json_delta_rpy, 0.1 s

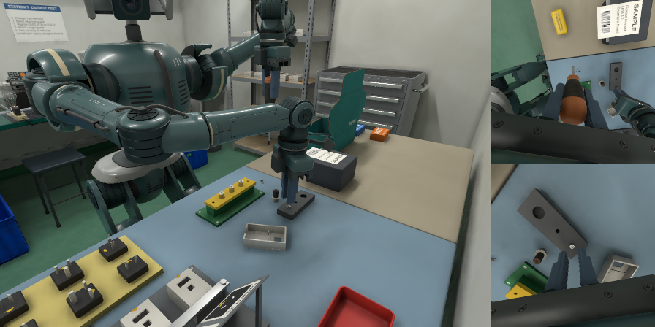R 489 81 54, -1 -1 -100, 87 -49 0, 17. L 326 219 266, 0 -1 -100, 94 -34 0, 29. Base. Camera 775 -405 413, -59 68 -43, 76 65 -1

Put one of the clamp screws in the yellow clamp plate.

{"right": {"position": {"x": 0.4, "y": -0.2, "z": -3.2}}, "left": {"grip": 0.00}}
